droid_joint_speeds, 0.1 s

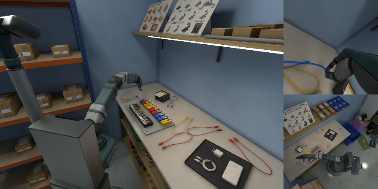R joints 5 55 54 22 -6, 858 -53 135, 20 -8 -98, 98 1 20, 1, tips 10 35 124, 17 56 126, 7 45 63. Torso joints 603. Base. Camera -438 -438 742, 86 25 -45, 26 -96 -3

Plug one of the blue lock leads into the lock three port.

[0.14, 0.09, -0.11, -0.06, 0.60, 1.00, 0.000, 0.000, 0.000, 0.000, 0.000, 0.000, 0.000, 0.000, 0.000, 0.000, 0.000, 0.000, 0.00]
